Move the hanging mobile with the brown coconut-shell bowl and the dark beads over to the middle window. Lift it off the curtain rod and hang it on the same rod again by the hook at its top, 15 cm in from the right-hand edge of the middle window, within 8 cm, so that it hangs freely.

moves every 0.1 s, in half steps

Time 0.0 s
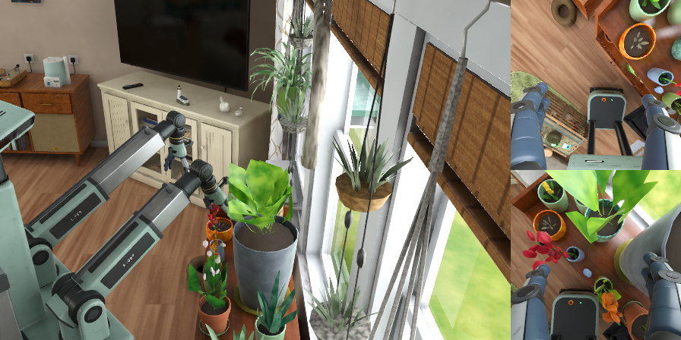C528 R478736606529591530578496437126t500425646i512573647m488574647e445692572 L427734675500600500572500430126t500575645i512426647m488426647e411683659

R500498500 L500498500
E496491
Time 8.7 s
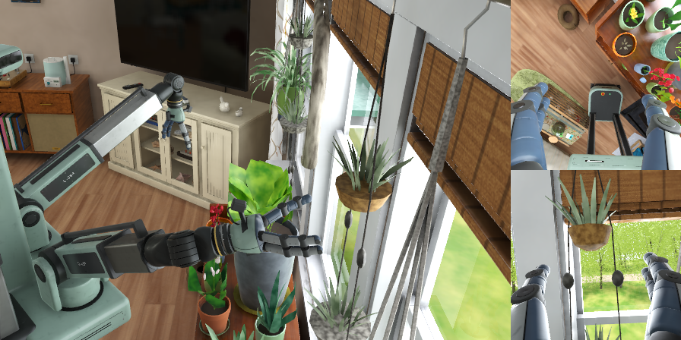C528 R530617429596471500500500400126t500425646i512574647m488574647e455648442 L427695675500600500572500430126t500575645i512426647m488426647e411644659

R597454520
R600456518
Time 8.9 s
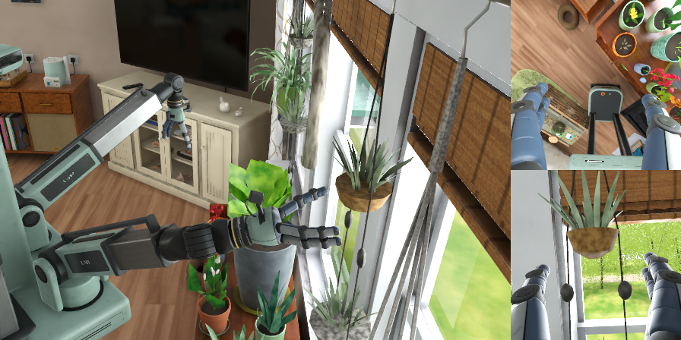C528 R538613430596471501501500400126t500425646i512574647m488574647e463644442 L427695675500600500572500430126t500575645i512426647m488426647e411644659

R593462511
R582470506
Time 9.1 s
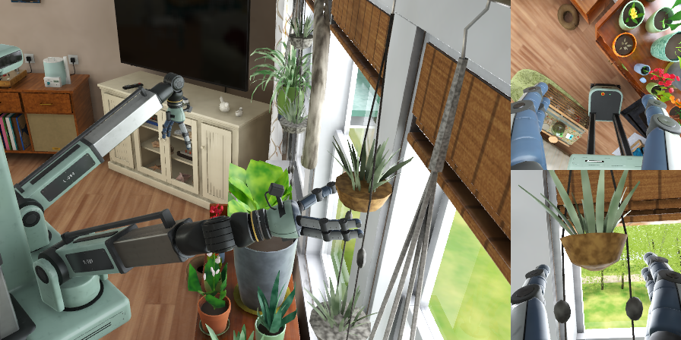C528 R547610431596471501501500400126t500425646i512574647m488574647e471640442 L427695675500600500572500430126t500575645i512426647m488426647e411644659

R564478505
R547484504
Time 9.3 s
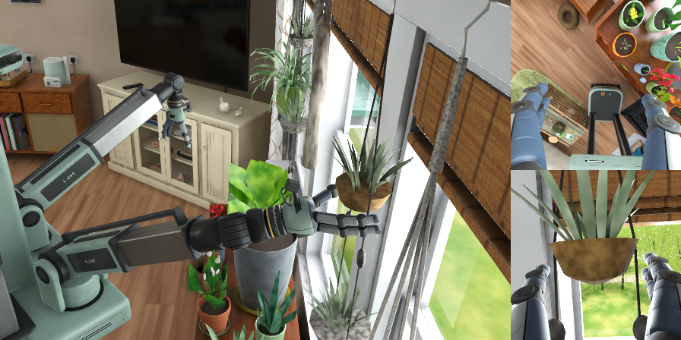C528 R554608431596471501501500400126t500425646i512574647m488574647e477638442 L427695675500600500572500430126t500575645i512426647m488426647e411644659

R525488504
hold
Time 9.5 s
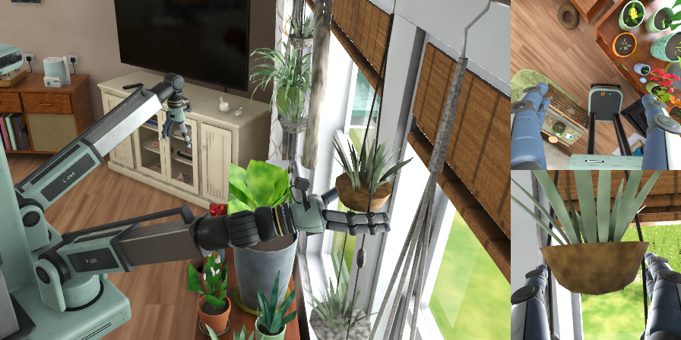C528 R557607431596471501501500400126t500425646i512574647m488574647e480637442 L427695675500600500572500430126t500575645i512426647m488426647e411644659

R500496500
hold
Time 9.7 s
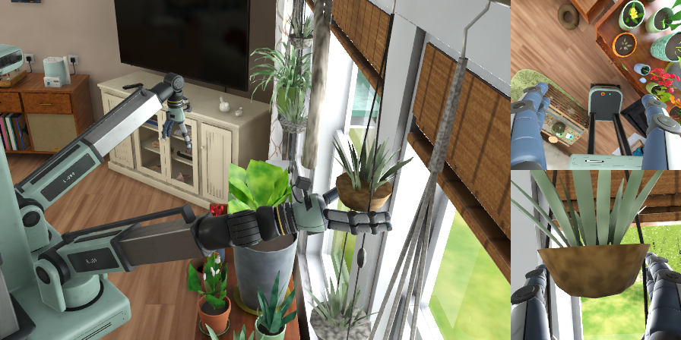C528 R557607431596471501501500400126t500425646i512574647m488574647e480637442 L427695675500600500572500430126t500575645i512426647m488426647e411644659

hold
hold
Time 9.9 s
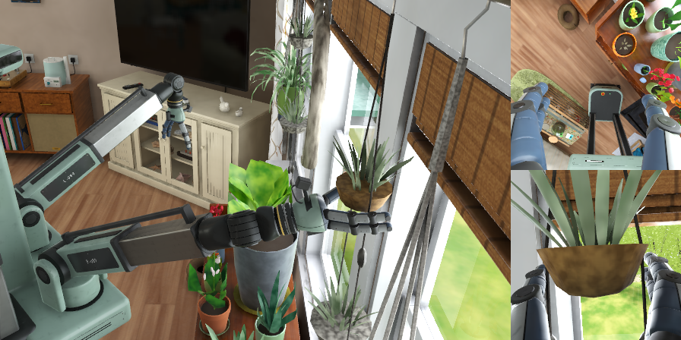C528 R557607431596471501501500400126t500425646i512574647m488574647e480637442 L427695675500600500572500430126t500575645i512426647m488426647e411644659

Rt500505500i500495500m500495500
R496496503
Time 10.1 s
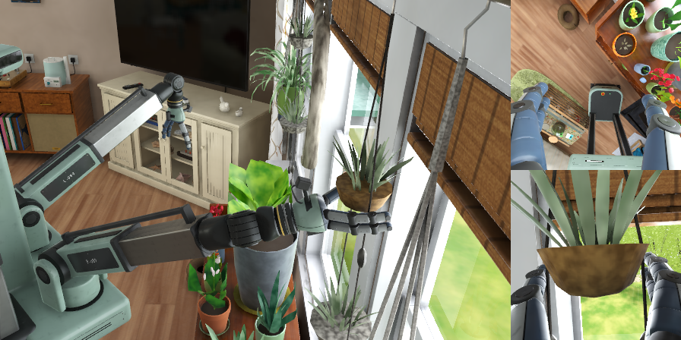C528 R557607431596471501501500400126t500428646i512571647m488571647e480637442 L427695675500600500572500430126t500575645i512426647m488426647e411644659

R494496503t500505500i500496500m500496500
Rt500504500i500496500m500496500
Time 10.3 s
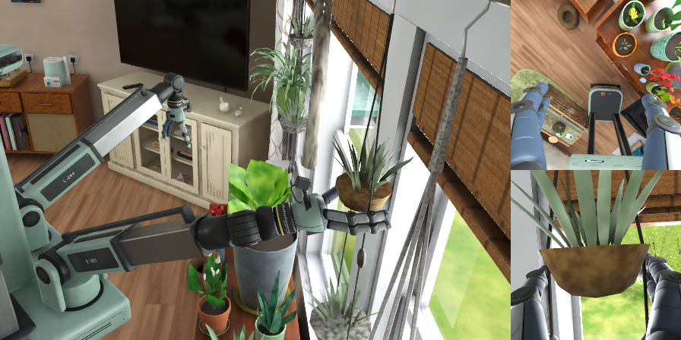C528 R557607431596471501501500400121t500431646i512568647m488568647e480637442 L427695675500600500572500430126t500575645i512426647m488426647e411644659

Ri500496500m500496500
Rt500503500i500496500m500496500
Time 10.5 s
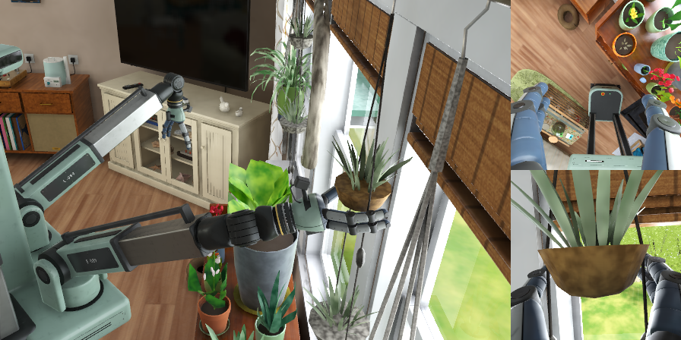C528 R557607431596471501501500400115t500433646i512565647m488565647e480637442 L427695675500600500572500430126t500575645i512426647m488426647e411644659

Rt500503500i500496500m500496500
Ri500496500m500496500
Rt500503500i500496500m500496500
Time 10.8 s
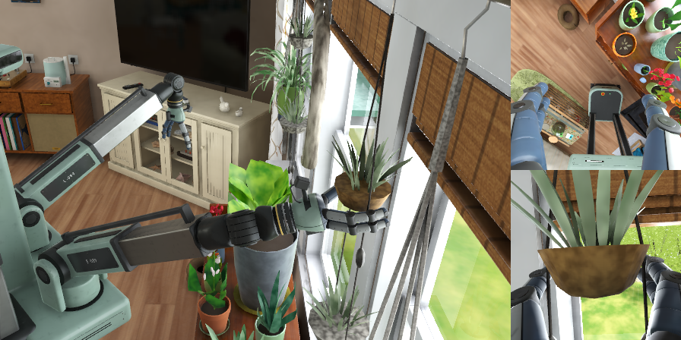C528 R557607431596471501501500400110t500435646i512562647m488562647e480637442 L427695675500600500572500430126t500575645i512426647m488426647e411644659

Rt500498500i500496500m500502500
Ri500496500
Ri500496500m500502500
Ri500496500
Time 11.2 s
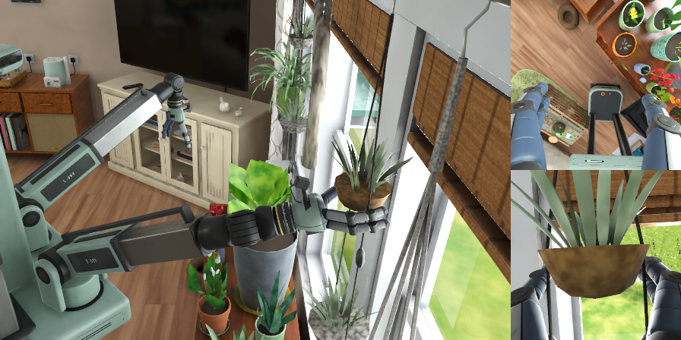C528 R557607431596471501501500400111t500432646i512557647m488564647e480637442 L427695675500600500572500430126t500575645i512426647m488426647e411644659

Rt500504500i500501500
Rt500518502i500492501m500490502
Rt500531502i500480501m500478503
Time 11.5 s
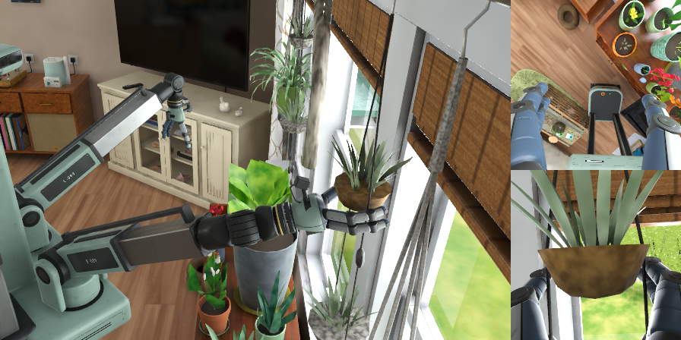C528 R557607431596471501501500400106t500437646i512557647m488563647e480637442 L427695675500600500572500430126t500575645i512426647m488426647e411644659

Rt500538499i500470499m500470502
Rt500533499i500471500
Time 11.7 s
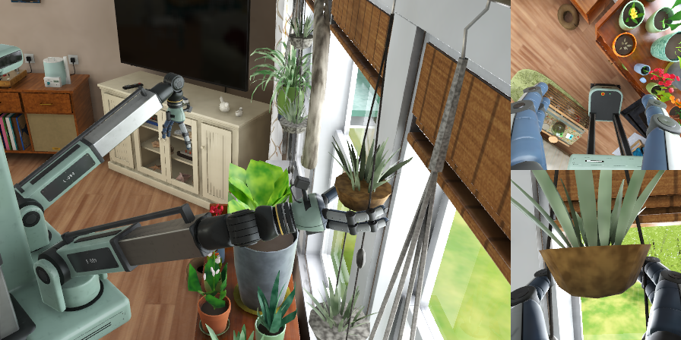C528 R557607431596471501501500400097t500443646i512554646m488559647e480637442 L427695675500600500572500430126t500575645i512426647m488426647e411644659

Ri500472500m500473502
hold
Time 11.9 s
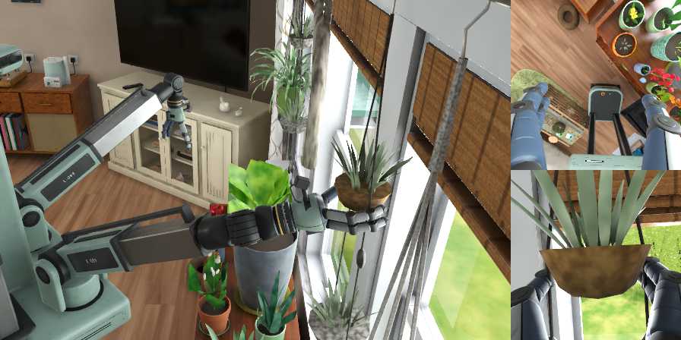C528 R557607431596471501501500400095t500444646i512553646m488558647e480637442 L427695675500600500572500430126t500575645i512426647m488426647e411644659

R500498500498500500500
hold
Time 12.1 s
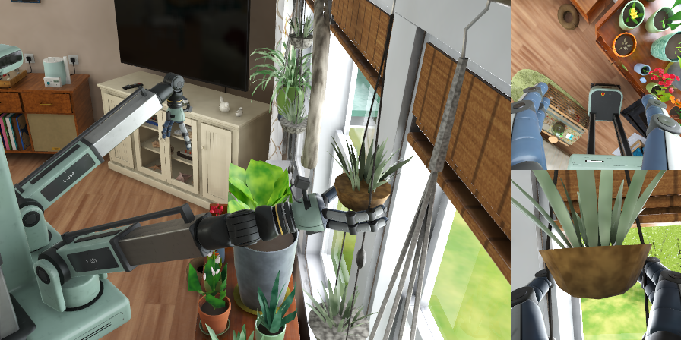C528 R557607431596471501501500400096t500443646i512553646m488558647e480637442 L427695675500600500572500430126t500575645i512426647m488426647e411644659

hold
R498488502
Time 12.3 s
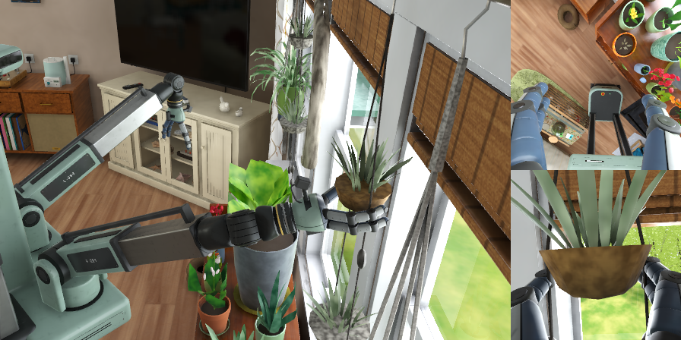C528 R557607431596471501501500400096t500443646i512553646m488558647e480637442 L427695675500600500572500430126t500575645i512426647m488426647e411644659

R499478504500500502500
R501468504501500504500
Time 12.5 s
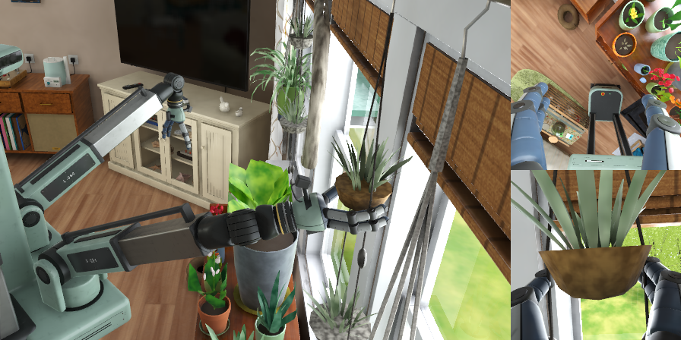C528 R557606431596471501501500400096t500443646i512553646m488558647e480636442 L427695675500600500572500430126t500575645i512426647m488426647e411644659

R501464504499500506500
R500468502498500511500
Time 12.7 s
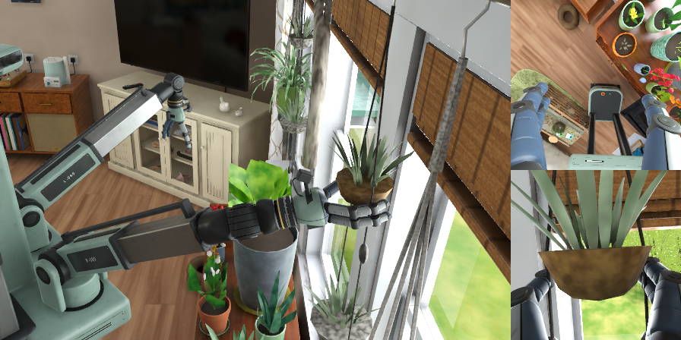C528 R557603431596473501501500400096t500443646i512553646m488558647e480632442 L427695675500600500572500430126t500575645i512426647m488426647e411644659

R500474502498500514500
R502484502499500516500
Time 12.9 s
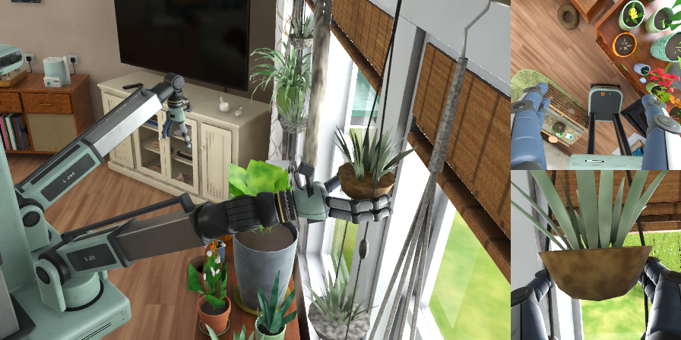C528 R558601431597477502502500400096t500443646i512553646m488558647e480629441 L427695675500600500572500430126t500575645i512426647m488426647e411644659

R502490502501500516500
R500494502500500514500
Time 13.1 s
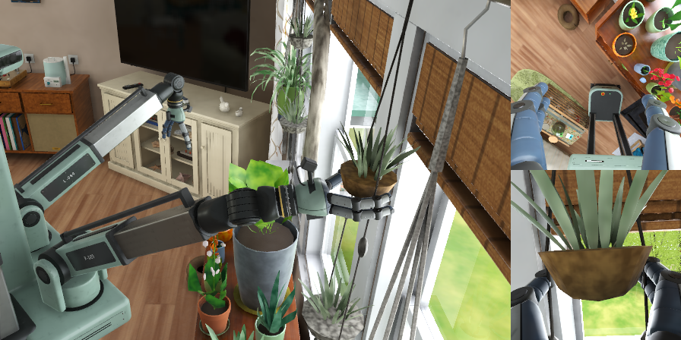C528 R558601431598481502501500400096t500443646i512553646m488558647e480626441 L427695675500600500572500430126t500575645i512426647m488426647e411644659

R500498500500500512500
hold
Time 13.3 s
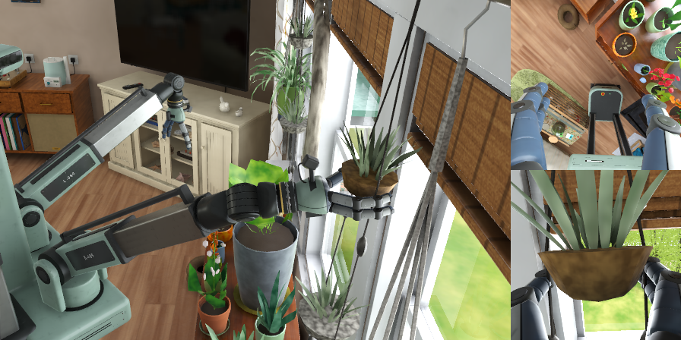C528 R558601431599485501501500400096t500443646i512553646m488558647e480624441 L427695675500600500572500430126t500575645i512426647m488426647e411644659

hold
hold
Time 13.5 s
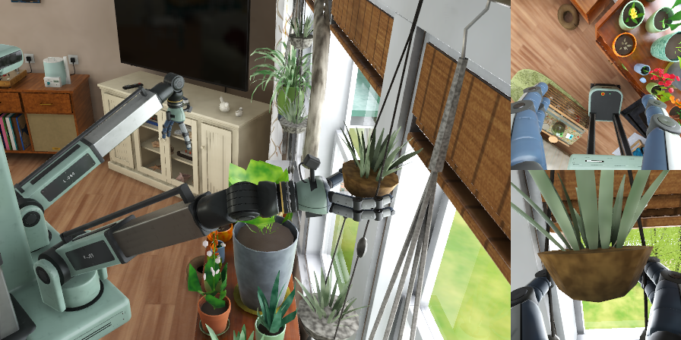C528 R558601431599486502502500400096t500443646i512553646m488558647e480623441 L427695675500600500572500430126t500575645i512426647m488426647e411644659

hold
hold
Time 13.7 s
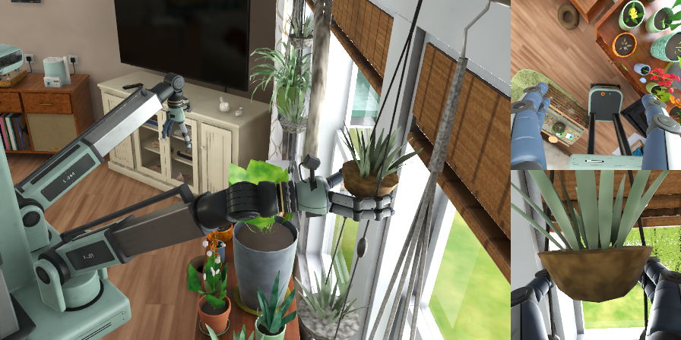C528 R558601431599486502502500400096t500443646i512553646m488558647e480623441 L427695675500600500572500430126t500575645i512426647m488426647e411644659

hold
R497494505
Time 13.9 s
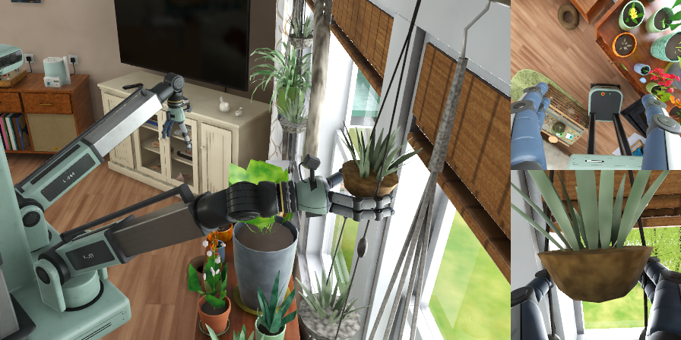C528 R558601431599486502502500400096t500443646i512553646m488558647e480623441 L427695675500600500572500430126t500575645i512426647m488426647e411644659

hold
hold
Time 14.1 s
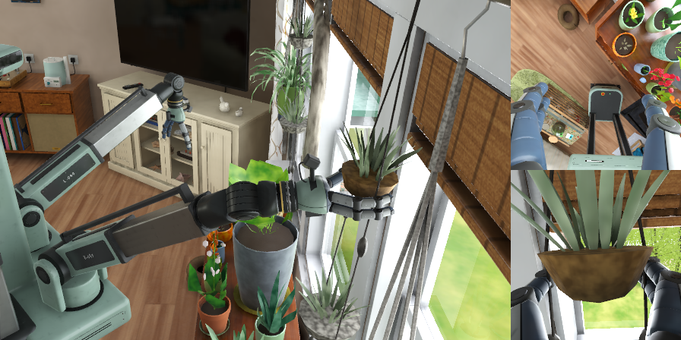C528 R558601431599486502502500400096t500443646i512553646m488558647e480623441 L427695675500600500572500430126t500575645i512426647m488426647e411644659

hold
hold
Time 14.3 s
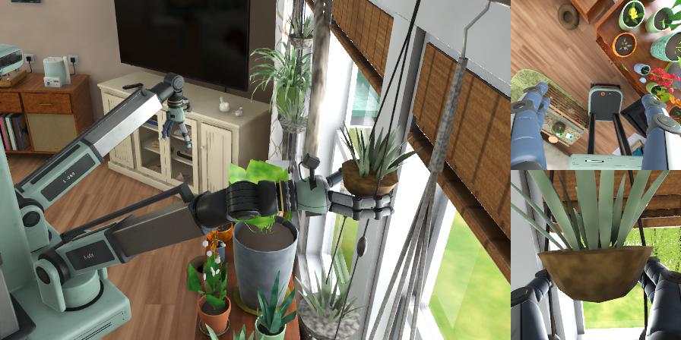C528 R558601432599486502502500400096t500443646i512553646m488558647e480623441 L427695675500600500572500430126t500575645i512426647m488426647e411644659

R496512503
R496530503500500502500
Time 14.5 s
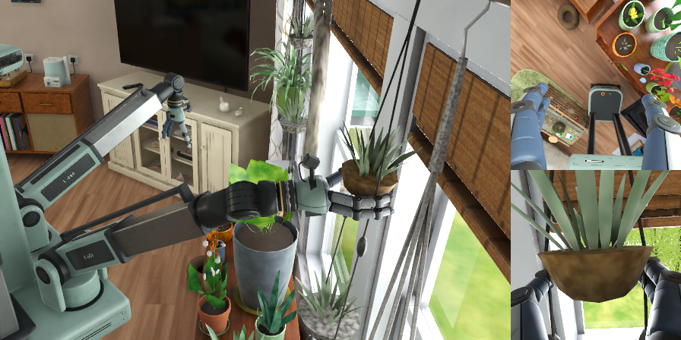C528 R558601432599486502502500400096t500443646i512553646m488558647e480624441 L427695675500600500572500430126t500575645i512426647m488426647e411644659

R497552505
R498564511
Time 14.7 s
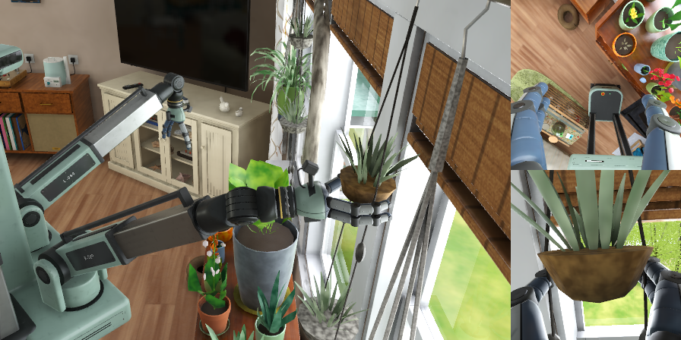C528 R558606432599487501501500400096t500443646i512553646m488558647e479627442 L427695675500600500572500430126t500575645i512426647m488426647e411644659

R495564521500500498500
R493554532499500494500
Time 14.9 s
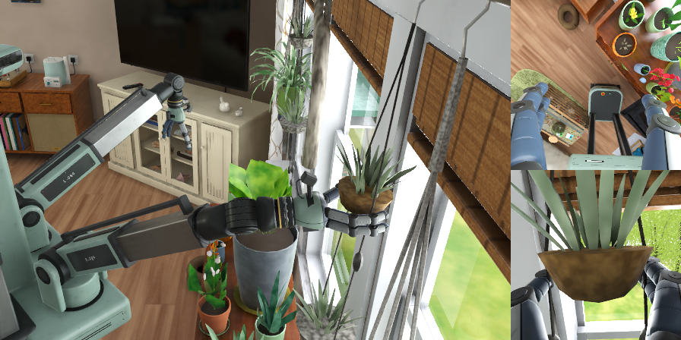C528 R558612433599486501501500400096t500443646i512553646m488558647e479633443 L427695675500600500572500430126t500575645i512426647m488426647e411644659

R488538549501500492500m500475502
R484524563500500490500
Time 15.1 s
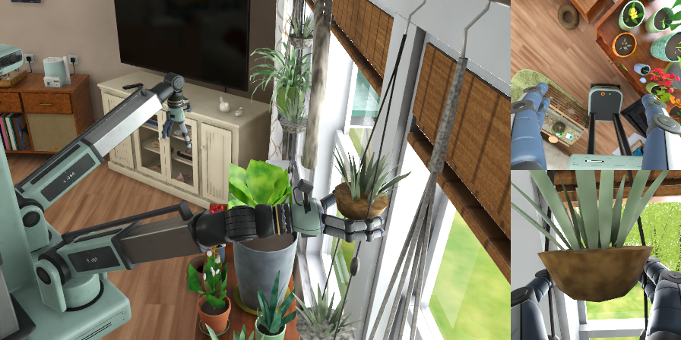C528 R557616436599484501501500400096t500443646i512553646m488558647e478638446 L427695675500600500572500430126t500575645i512426647m488426647e411644659

R481514580500500490500
R479506593500500490500
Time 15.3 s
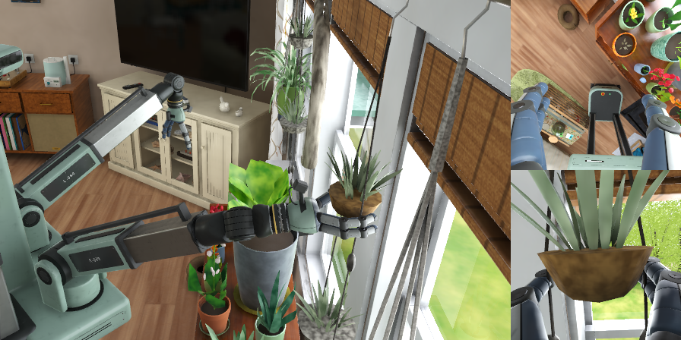C528 R556618443598480501501500400096t500443646i512553646m488558647e477642452 L427695675500600500572500430126t500575645i512426647m488426647e411644659

R479500605
R480496611499500496500
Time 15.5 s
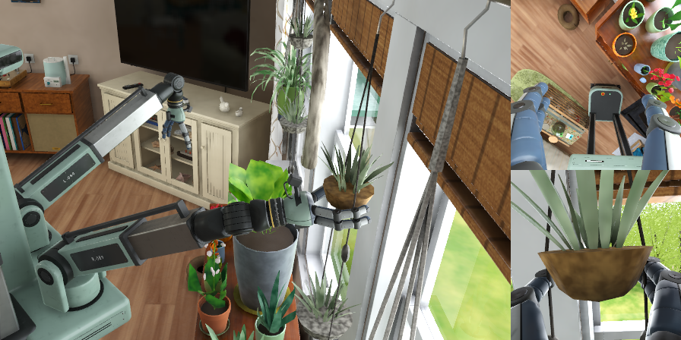C528 R554618451597477501501500400096t500443646i512553646m488558647e475644460 L427695675500600500572500430126t500575645i512426647m488426647e411644659

R485496614
R491496615
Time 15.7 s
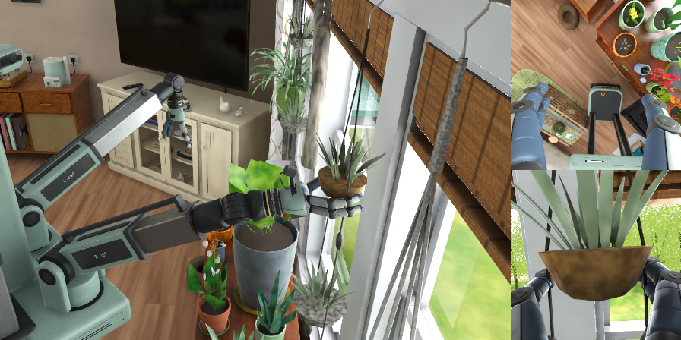C528 R553618461597477501501500400096t500443646i512553646m488558647e473645468 L427695675500600500572500430126t500575645i512426647m488426647e411644659

R495496614
R495496614
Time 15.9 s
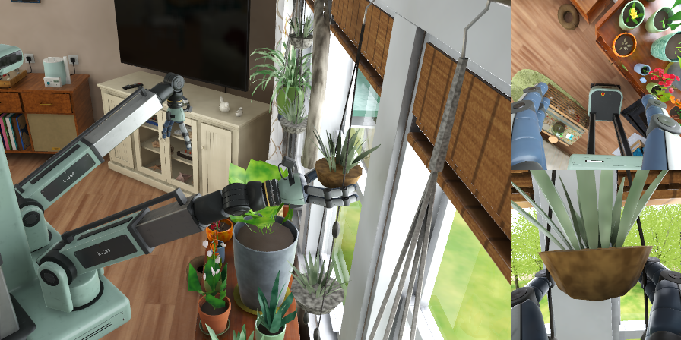C528 R553618471597477501501500400096t500443646i512553646m488558647e473645477 L427695675500600500572500430126t500575645i512426647m488426647e411644659

R495496614
R495494616500498500500
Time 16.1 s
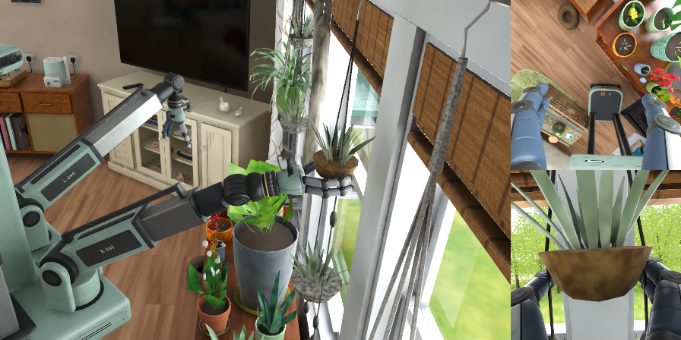C528 R553618481597477501501500400096t500443646i512553646m488558647e472646485 L427695675500600500572500430126t500575645i512426647m488426647e411644659

R499488616
R503484615 L498498500
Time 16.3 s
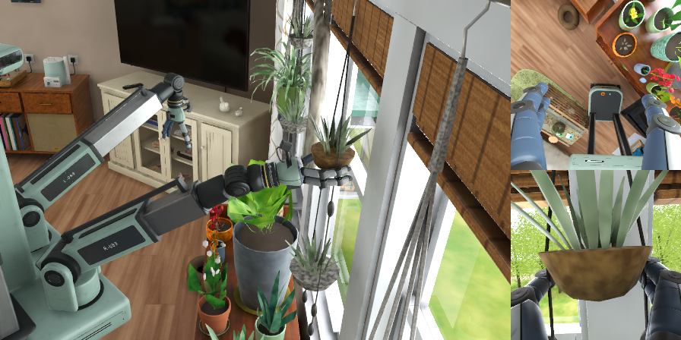C528 R553618492597477501501500400096t500443646i512553646m488558647e472645493 L427695675500600500572500430126t500575645i512426647m488426647e411644659

R504482609499500504500
R505484603499500508500
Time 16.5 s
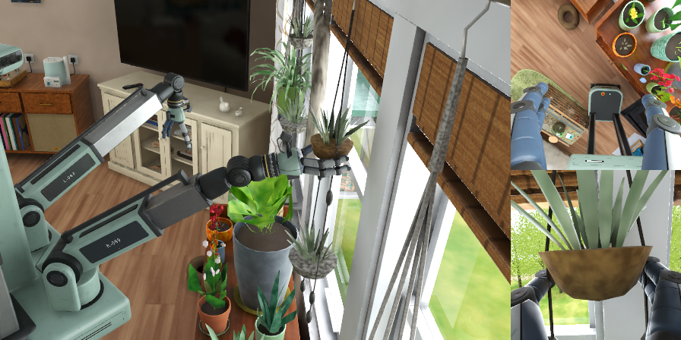C528 R554617501597477502502500400096t500443646i512553646m488558647e473644501 L427695675500600500572500430126t500575645i512426647m488426647e411644658

R505486588500500510500
R504488572500500512500
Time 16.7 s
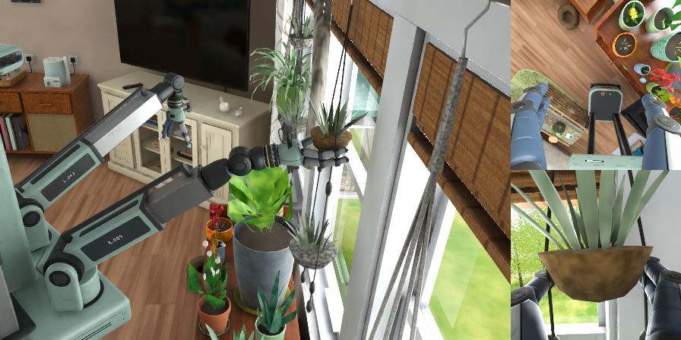C528 R554616510598480501501500400096t500443646i512553646m488558647e474642508 L427695675500600500572500430126t500575645i512426647m488426647e411644658

R503488554500500512500
R504488538500500510500
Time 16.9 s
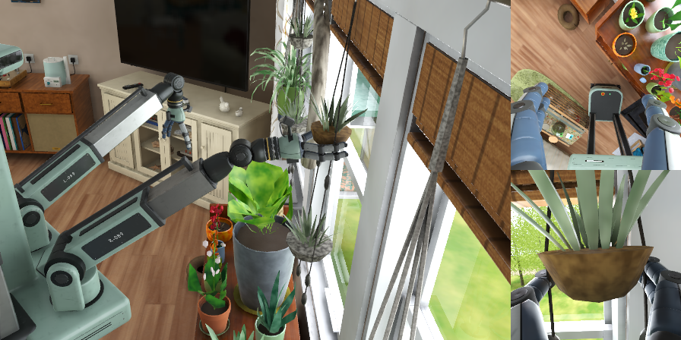C528 R555615515599483501501500400096t500443646i512553646m488558647e474639512 L427695675500600500572500430126t500575645i512426647m488426647e411644658

R504490522499500508500
hold
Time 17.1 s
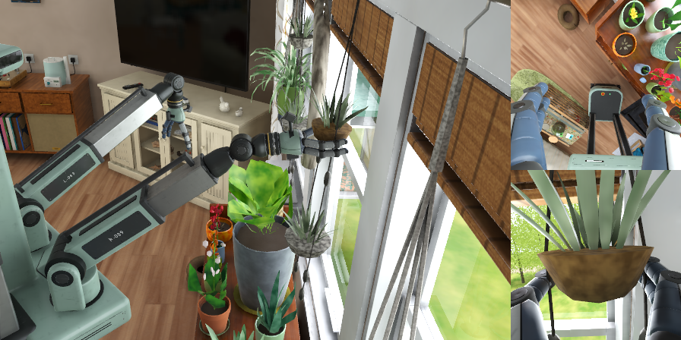C528 R555615517599485501501500400096t500443646i512553646m488558647e475637514 L427695675500600500572500430126t500575645i512426647m488426647e411644658

R498494502
hold
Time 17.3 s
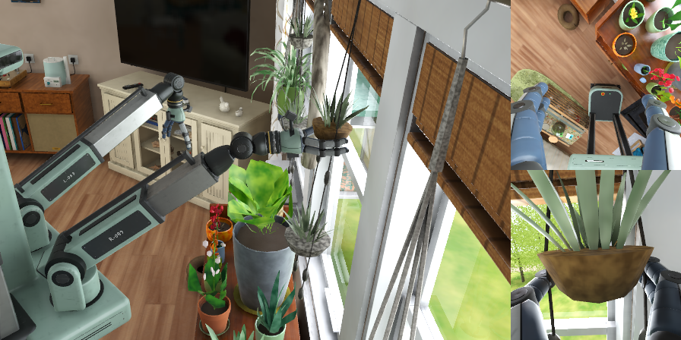C528 R556614518599487501501500400096t500443646i512553646m488558647e475637515 L427695675500600500572500430126t500575645i512426647m488426647e411644659

hold
hold
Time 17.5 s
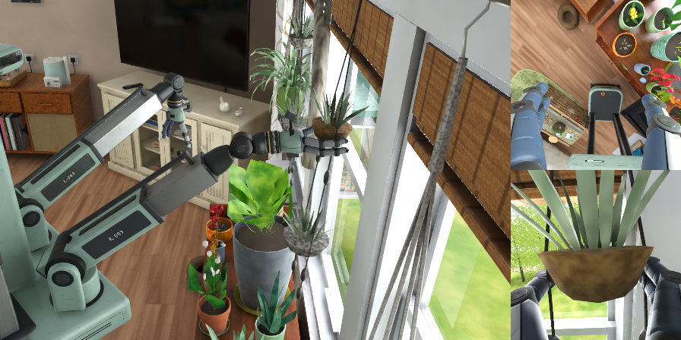C528 R556614518599487501501500400096t500443646i512553646m488558647e475637514 L427695675500600500572500430126t500575645i512426647m488426647e411644659

hold
R500498498
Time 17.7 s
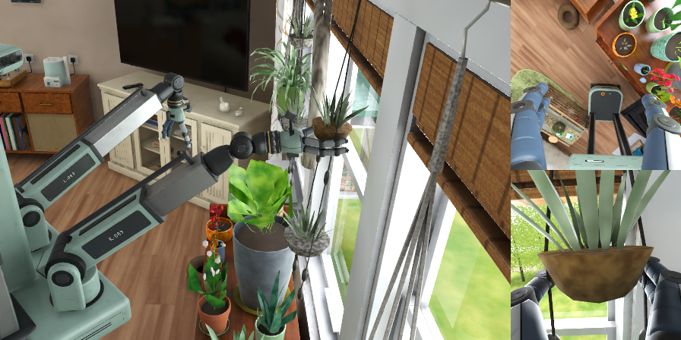C528 R556614518599487501501500400096t500443646i512553646m488558647e475637514 L427695675500600500572500430126t500575645i512426647m488426647e411644659

hold
hold
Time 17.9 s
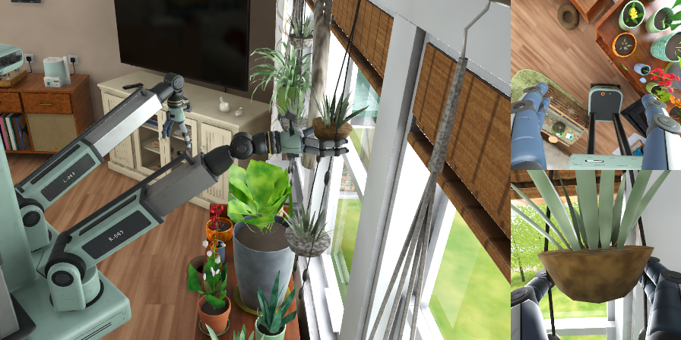C528 R556614517599487501501500400096t500443646i512553646m488558647e475637514 L427695675500600500572500430126t500575645i512426647m488426647e411644659

hold
hold
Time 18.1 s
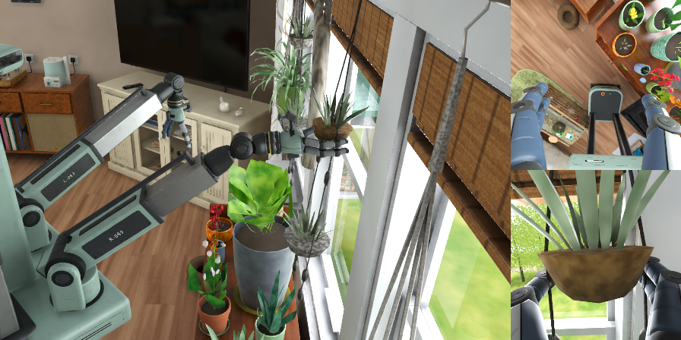C528 R556615517599487501501500400096t500443646i512553646m488558647e475637514 L427695675500600500572500430126t500575645i512426647m488426647e411644659

R498492500
R498486500
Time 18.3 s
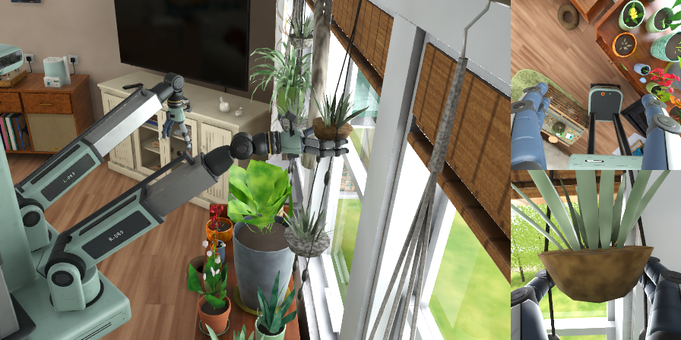C528 R556614517599487501501500400096t500443646i512553646m488558647e475637514 L427695675500600500572500430126t500575645i512426647m488426647e411644659

R498482500
R496482503
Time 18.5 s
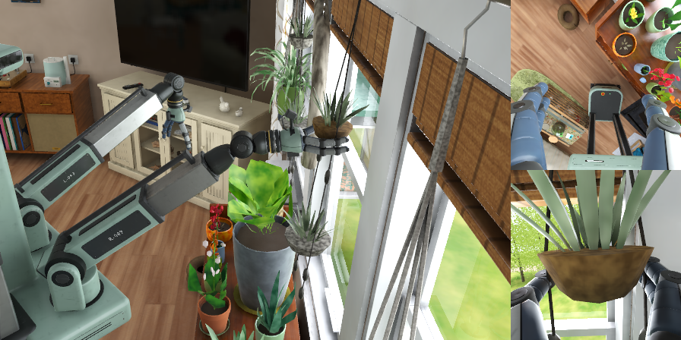C528 R556613517599487501501500400096t500443646i512553646m488558647e475636514 L427695675500600500572500430126t500575645i512426647m488426647e411644659

R496482503
R498482502
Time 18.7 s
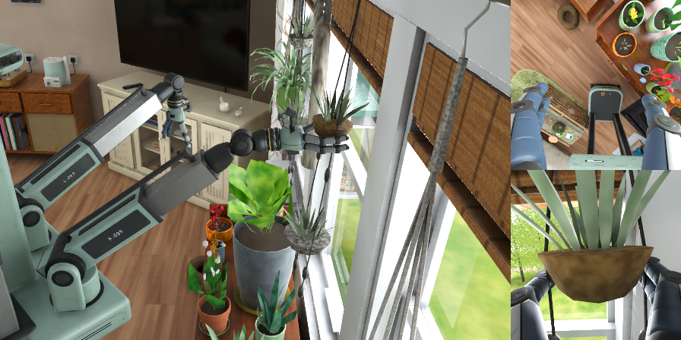C528 R556612518599487501501500400096t500443646i512553646m488558647e475635514 L427695675500600500572500430126t500575645i512426647m488426647e411644659

R498482500
R498482500
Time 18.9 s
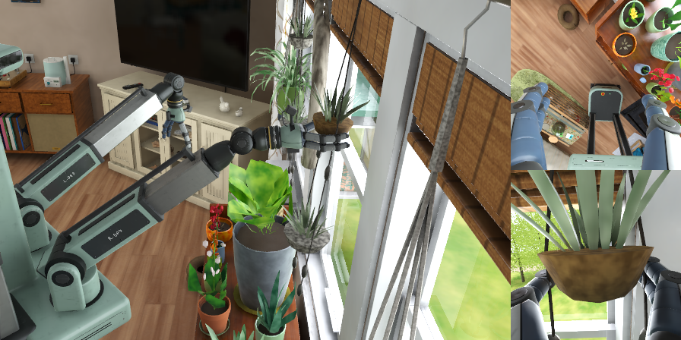C528 R556611518599487501501500400096t500443646i512553646m488558647e475633514 L427695675500600500572500430126t500575645i512426647m488426647e411644659

R498482500
R498482502i500472501m500476502
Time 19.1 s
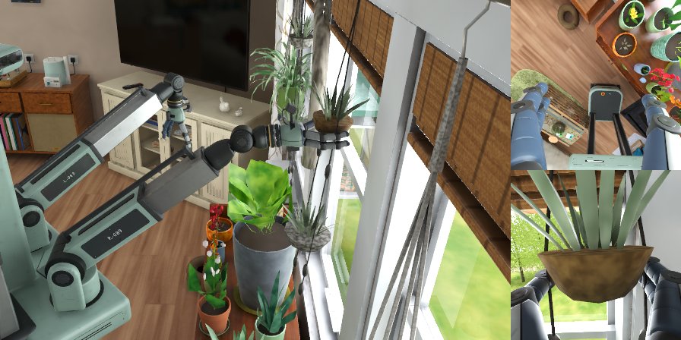C528 R556609518599487501501500400096t500443646i512553646m488558647e475632514 L427695675500600500572500430126t500575645i512426647m488426647e411644659

R498482502
R498482502
